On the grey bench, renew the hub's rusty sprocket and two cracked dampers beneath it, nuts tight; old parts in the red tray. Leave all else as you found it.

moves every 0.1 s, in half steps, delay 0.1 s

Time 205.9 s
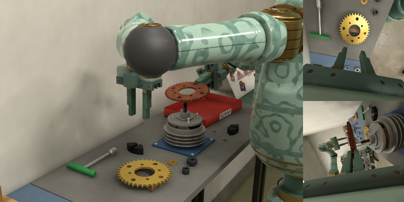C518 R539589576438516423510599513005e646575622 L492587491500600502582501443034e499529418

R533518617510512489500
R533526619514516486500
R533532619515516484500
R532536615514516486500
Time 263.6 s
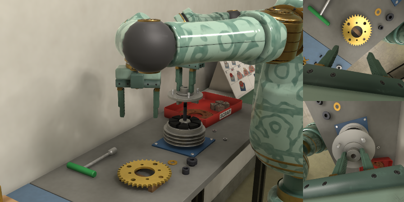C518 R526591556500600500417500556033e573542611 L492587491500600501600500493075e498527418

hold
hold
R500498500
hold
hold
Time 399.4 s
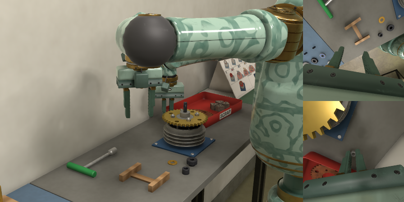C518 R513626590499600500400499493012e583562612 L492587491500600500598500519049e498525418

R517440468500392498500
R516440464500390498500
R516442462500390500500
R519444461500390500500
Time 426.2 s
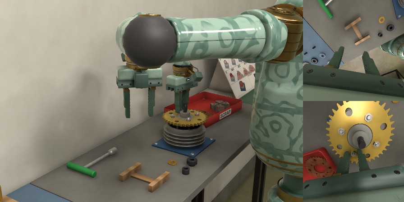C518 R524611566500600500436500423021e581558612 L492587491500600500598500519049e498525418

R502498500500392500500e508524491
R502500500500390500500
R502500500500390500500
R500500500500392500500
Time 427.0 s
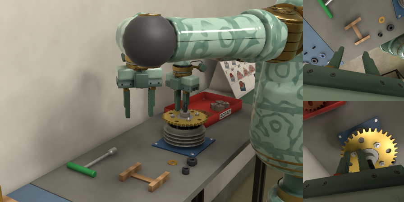C518 R524611567500600501572501431021e583566609 L492587491500600500598500519049e498525418

R500498500500496500500
R500498500500500500488
hold
hold
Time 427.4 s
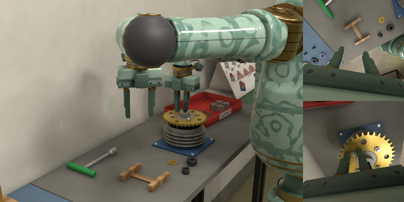C518 R524611566500600501584501446012e583566609 L492587491500600500598500519049e498525418

hold
R502500500500508500497
R502500500500546500505e500500502
R502500500500586500500
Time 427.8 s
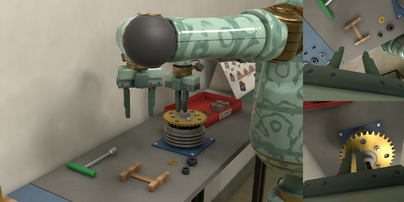C518 R524611566500600501581501441012e583566609 L492587491500600500598500519049e498525418

R500500500500606500500
R500500500500610500500
R500500500500610500500
R502500500502610500500e497484506
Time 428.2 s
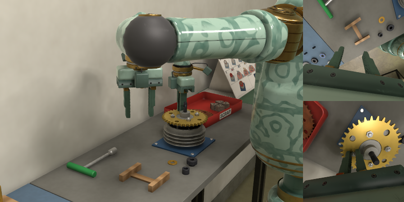C518 R524611566500600500527500404012e582563610 L492587491500600501598500519049e498525418

R502500500502610500500
R500500500500610500500
R500500498500612500500
R500500498500612500500
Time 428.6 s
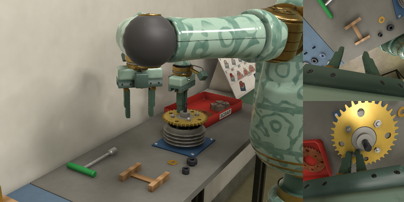C518 R524611567500600500440500420012e581559612 L492587491500600500598500519049e498525418

R500500498500610500500
R500500498500610500500e497486506
R500500498500610500500
R502500498500610500500
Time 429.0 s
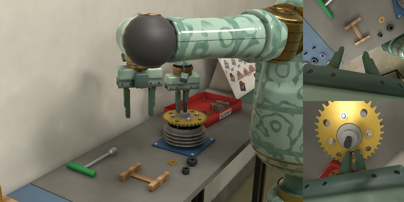C518 R524611567499600500401500489012e580555613 L492587491500600500598500519049e498525418

R500500498500610500500
R500500498500612500500
R500500498500610500500e496486501
R500500498500610500500
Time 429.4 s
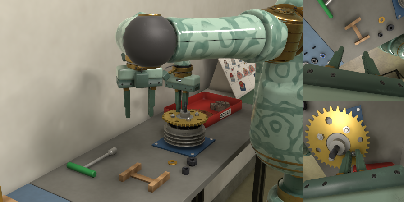C518 R524611567499600501423499564012e579551614 L492587491500600500598500519049e498525418

R500500498500610500500
R502500498500612500500
R502500498500610500500
R500500498500610500500
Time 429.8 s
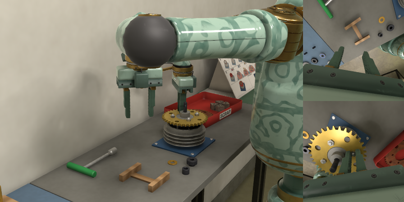C518 R524612567500600501494499600012e578547615 L492587491500600500598500519049e498525418

R500500498500612500500e496484499
R500500498500608500500
R500500500500462500500
hold
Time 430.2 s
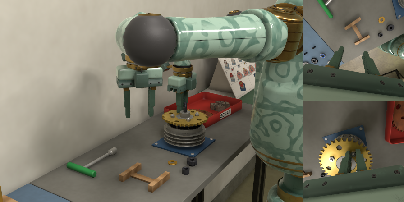C518 R525612567500600501559500581014e577543615 L492587491500600500598500519049e498525418

hold
hold
hold
R500498500500498500510
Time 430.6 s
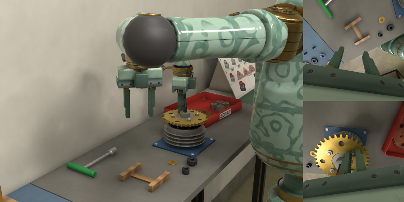C518 R525612566500600501528499596012e578544614 L492587491500600500598500519049e498525418

hold
hold
hold
R502490500 L493506507500508500483
R502472500 L474520524500524500500
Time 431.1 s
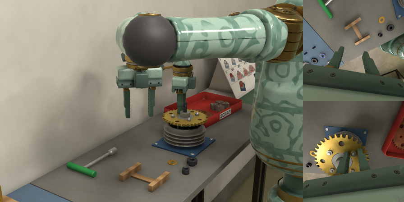C518 R524611567500600501527499596022e578544614 L492587491500600500598500519049e498525418

R500456500 L452536545500536500500
R500450500 L436550558500542500500
R514448514500496500500 L428558565500544500500
R544448542500488500500 L426560567500542500500
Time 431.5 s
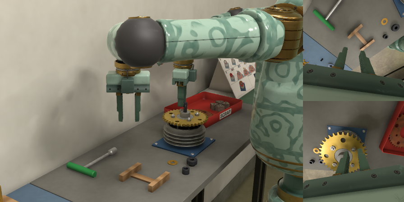C518 R525604566500600501527499596022e577539616 L483594499500600500600500496032e493528428

R572452569500482500500 L428562569502542502500
R589462586500478500500 L430566567502542502500
R596470593500478498500 L435570560502544502500
R598476593500478498500 L445570550502542500500
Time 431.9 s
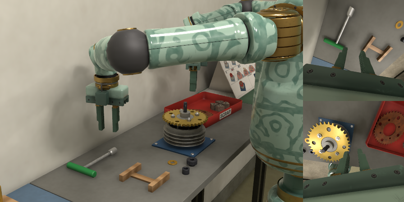C518 R535595577499600501518499598022e592532627 L469605512501600500595499469032e488536446

R600478594500478498500 L460564534502534502500
R600480594500478498500 L481548517502518502500
R597482589500478498500 L495534505
R586486581500478498500 L500522498
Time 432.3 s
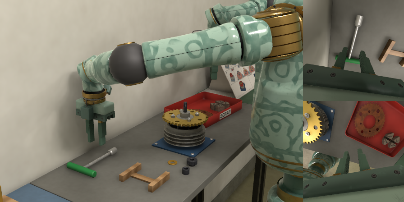C518 R555590596499600501502499600022e620530638 L459620521501600500584499445032e488545458

R570490566500478498500 L500514498
R553492549500478498500
R534494530500482498500 L500500500
R516498513
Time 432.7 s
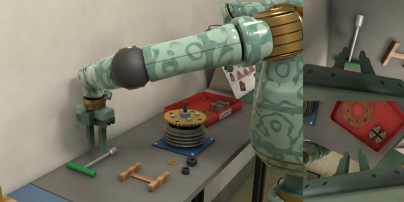C518 R573587613499600500484500599022e642530638 L459624521500600501583500445032e488547458

hold
hold
hold
L500510500
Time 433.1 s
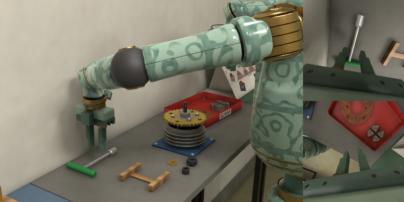C518 R575586615500600500480500598022e644530638 L459624521500600501583500445032e488547458

L500524500500502500500
L500530500
L500530500
L500536500
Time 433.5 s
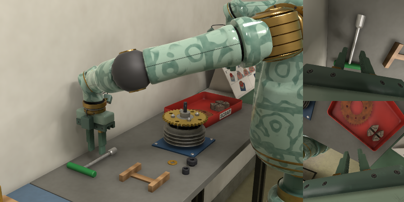C518 R575586615500600500480500598022e644530638 L459628521500600501583500444032e489549459

L502540500
L502532498
L500516500e499502506
hold
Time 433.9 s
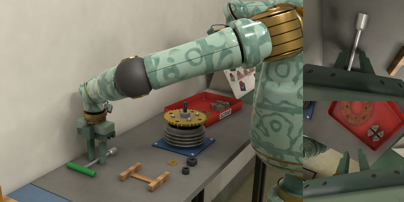C518 R575586615500600500480500598022e644530638 L459636521500600501583500444032e490553461

L500500500500500500468
hold
hold
hold
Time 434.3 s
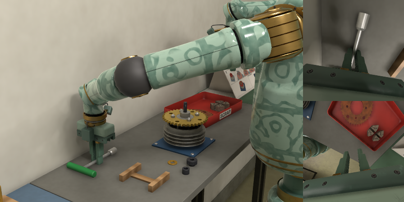C518 R575586615500600500480500598022e644530638 L458636521500600501583500444008e490553462

hold
hold
L502478500
L502458500
L500446500
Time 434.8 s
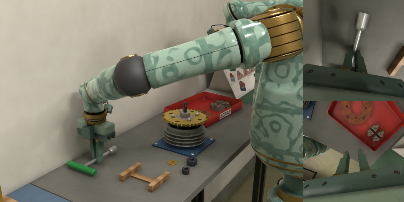C518 R575586615500600500480500598022e644530638 L459634521500600501583500444008e490552461

L504446501500494498500
L522434512506456489500
L543424523510414479500
L561416533509396471500
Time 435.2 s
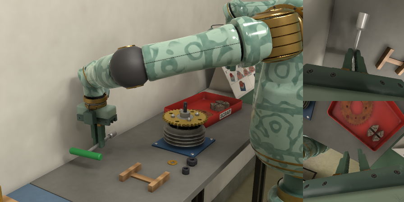C518 R575586615500600500480500598022e644530638 L462621523505600505593497463008e488546458

R499496496499498504540 L571416538506392466500e492452488
R480478476489490514540 L578416543500392462500e496450489
R460456451481480527540 L580418546495394457500e497454495
R443438428478474535540 L582420544491396454500e496456501
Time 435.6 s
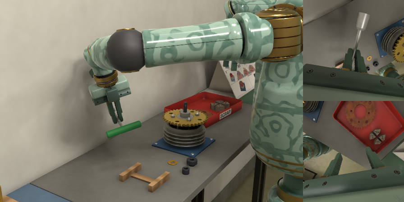C518 R572583611493600495475503597077e644530638 L477603531522596518588473539008e487536454

R433428416478474537527 L582422544486398451500
R428422411478476537500 L582420546483400446500
R426422409479476539500 L583422548479402442500
R426426407481476541500 L585426549474406439500
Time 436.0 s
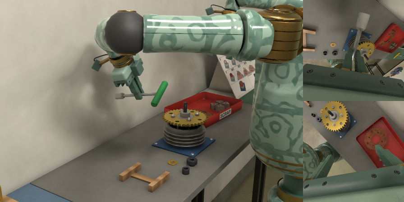C518 R557568594470592477456508590110e640529638 L494587540538587530525459588008e486527453

R424430406483478544500 L587430549470410436500
R426442411483480544500 L583444548464412433500e501482516
R432462420485482542500 L574464545466422436500e498512512
R447494442491488529500 L557494538479452458500e497522516
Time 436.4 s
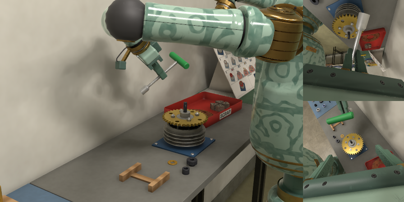C518 R542555575449576460441502581110e628530638 L511574550553575541451487586008e487521456

R463522465 L540522527491482482500
R473528479 L527526523
R483528483 L522526516
R488518488 L514516511
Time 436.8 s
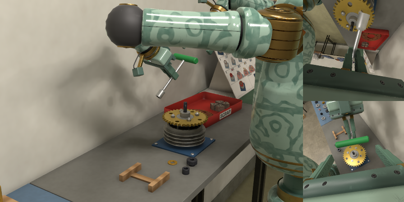C518 R534558568444571457438499578110e620535637 L519578556556570543439500579008e486525460

R491510492 L509510506
R497504495 L506504501
L502500500
hold
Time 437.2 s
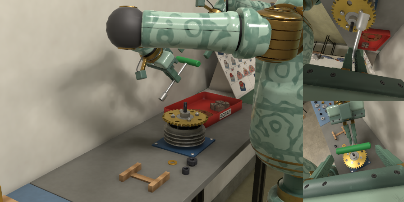C518 R532561566444571456438499578110e617537637 L521580557556570543439500579008e486526462

hold
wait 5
R493510493498500500500
R484520485496502499500 L502498498
R477528480
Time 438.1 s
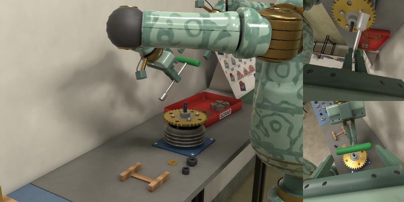C518 R531562566444570456438500578110e616538637 L521580557556570544439500579008e486526462

R475532478
R475532478
R477532480
R482522485
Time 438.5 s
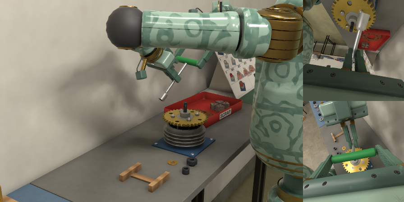C518 R526569561444570456438501579110e610543634 L521580557556570544439500579008e486526462

R491510492500500500500
R498502498
R502500498500500500460
R502500498500500500460
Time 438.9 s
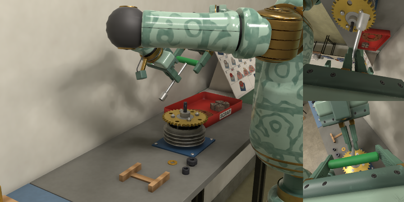C518 R524572560444570456438501579109e607545633 L521580557556570544439500579008e486526462

R500498500500500500460 L500498498
R500498500500500500490
R500498500500500500490
R500500500500500500490
hold
hold
R502498500
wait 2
L502498498502500500524
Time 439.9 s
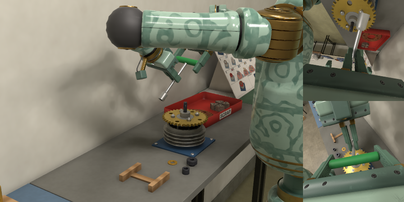C518 R524572560444570455438501579103e607545633 L521580557556570544439500579008e486526462

hold
hold
L500500500
L498496498
